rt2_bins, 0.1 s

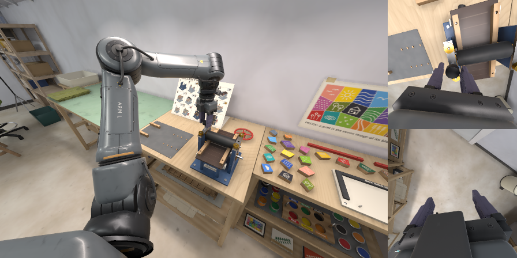R 420 -330 260, 0 0 -100, 0 -100 0, 94. L 296 632 232, 0 0 -100, 49 -87 0, 40. Base. Head 83 36. Camera 171 87 602, 10 80 -59, 99 -12 0

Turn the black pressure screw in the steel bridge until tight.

0 128 128 128 128 128 128 0 128 128 128 128 128 170 146 128 128 128 128 128
